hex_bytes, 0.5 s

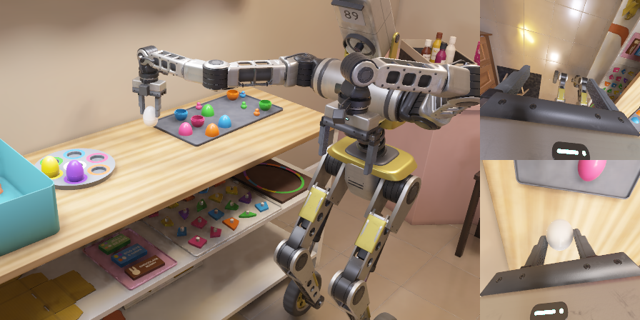R -286 772 1818, 0 100 0, 93 0 -36, 51. L 263 554 1086, 0 100 0, -73 0 69, 110. Base. Camera 882, 2 46 89, 100 -5 0

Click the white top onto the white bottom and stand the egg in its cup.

5AA84981B800800800986800800800800800800000800800800
